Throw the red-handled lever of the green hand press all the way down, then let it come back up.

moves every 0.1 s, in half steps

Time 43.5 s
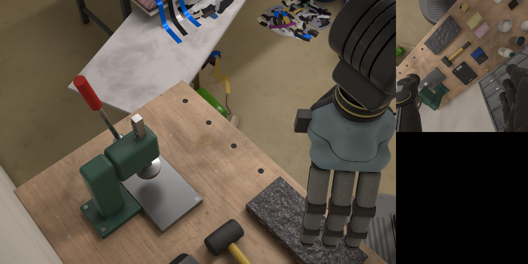C556 R542646333500600500492500400152t500408676i530590678m500590678r470590678e627526393

hold
R493502507500500502500t500503500i500497500m500497500r500497500
R483506517501500506500t500507500i500493500m500493500r500493500
R471512532502500510500t500510500i500490500m500490500r500490500
R459516544503498514500t500510499i500490499m500490499r500490499
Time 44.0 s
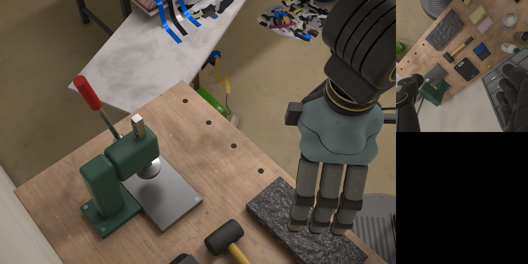C556 R538647337496600501492500400145t500414677i530583679m500583679r470583679e627526393

R449520554503498518500t500509499i500490499m500490499r500490499
R440522562504500520500t500508500i500490500m500490500r500490500
R437524564504500522500t500507500i500489500m500489500r500489500
R435524567504498524500t500507500i500489500m500489500r500489500
R435526567504498524500t500507500i500488500m500488500r500488500
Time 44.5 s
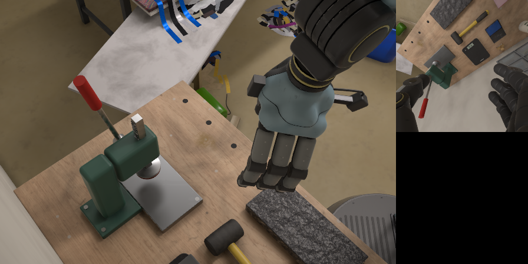C556 R520654355476597504493503400114t500427676i530565678m500565678r470565678e625527395

R437526566504498524500t500507499i500489500m500489500r500489500
R434526563504498524500t500508499i500488500m500488500r500488500
R434526563504500524500t500509499i500495500m500495500r500495500
R434526563504500524500t500509500i500495500m500495500r500495500
R435528565504498524500t500510500i500497500m500497500r500497500
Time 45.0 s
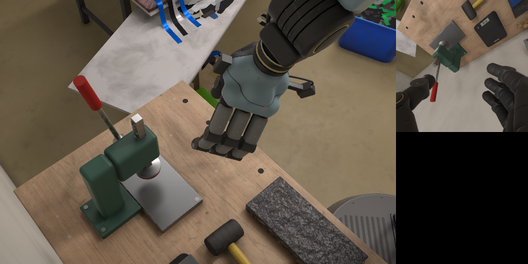C556 R501662373457590508493505400092t500438676i530553678m500553678r470553678e619529395

R433528565504498524500t500502500i500499500m500499500r500499500
R432528563504498524500t500505500i500495500m500495500r500495500
R434528559504498524500t500501500i500499500m500499500r500499500
R433530557504500524500t500504500
R435530555504500522500i500499500m500499500r500499500
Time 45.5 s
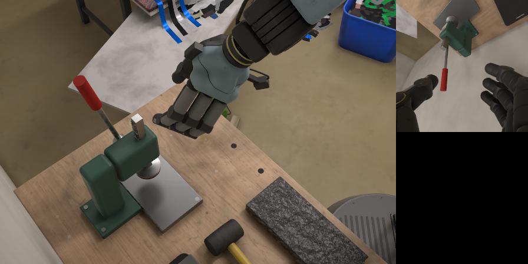C556 R483670389440579510493508401084t500443676i530550678m500550678r470550678e610535388

R436528552504498522500t500511500i500495500m500495500r500495500
R436526552504498522500t500502500i500501500m500501500r500501500e458560394
R432526551504500524500t500502500e450570403
R426530552506500523500i500503500m500503500r500503500e440580417
R424536553506500523500t500499500e433584435
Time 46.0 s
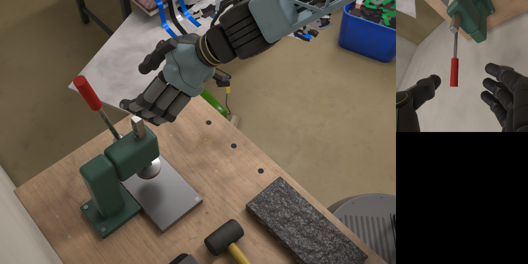C556 R465678404426567512493510401079t500448676i530550678m500550678r470550678e596550367

R427536546504498524500e431588446
R436534538504498522500e438588450
R446530526503500518500e449580456
R458524516503500514500e463566464
R471516507502500512500e475548474
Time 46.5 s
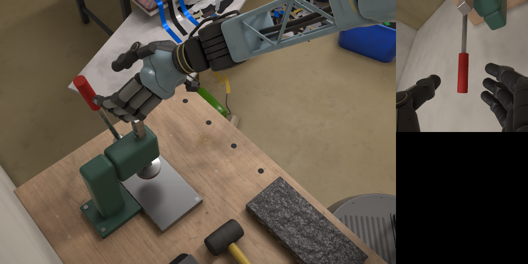C556 R450685412418555513492511401080t500447676i530551678m500551678r470551678e581570358

R487508504e489526484
hold
hold
hold
R490504500t500503500i500498500m500498500r500498500
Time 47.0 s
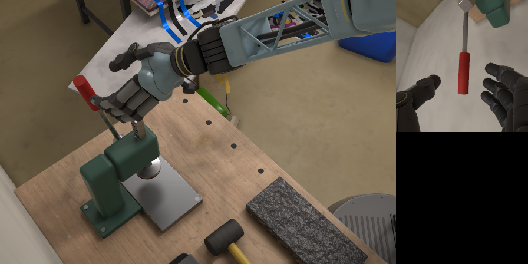C556 R448686412416553513492512401080t500447676i530550678m500550678r470550678e579573356

R478508502t500506500i500494500m500494500r500494500
R470510503t500509500i500491500m500491500r500491500
R468512502t500511500i500489500m500489500r500489500
R468512502t500507500i500494500m500494500r500494500
R466510502t500506500
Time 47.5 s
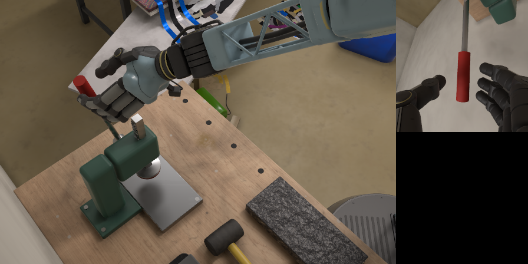C556 R440689413416553514491512401059t500458676i530540678m500540678r470540678e574578358

R466512502t500501500i500499500m500499500r500499500
R466514504t500503500i500496500m500496500r500496500
R466514504t500504500i500495500m500495500r500495500
R470516503t500502500i500499500m500499500r500499500
R474518505t500511498i500495499m500495499r500495499
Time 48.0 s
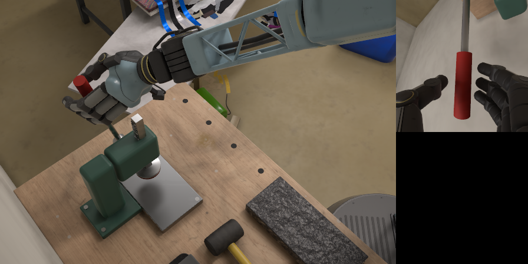C556 R431694414416553514491512401052t500461676i530537678m500537678r470537678e568584361

R478514504t500501500i500499500m500499500r500499500
R484510503t500504500i500495500m500495500r500495500
R491506504t500504500i500496500m500496500r500496500
R496502503t500504500i500495500m500495500r500495500
R503498504498500502500t500504500i500495500m500495500r500495500
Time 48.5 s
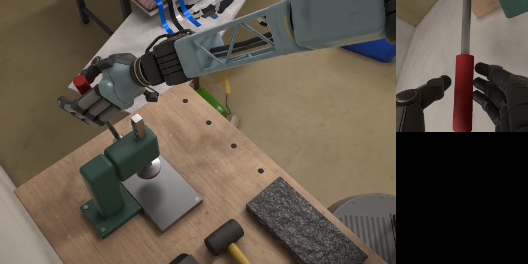C556 R427696414416552513491512401040t500468675i530531678m500531678r470531678e566587363

R509496506497502505500t500504500i500496500m500496500r500496500
R512496510495504507500i500496500m500496500r500496500
R517496515494508509500t500506498i500497499
R524498520492510512500t500500501i500499500m500499500r500499500
R533498526488512514500t500502500i500498500m500499500r500499500
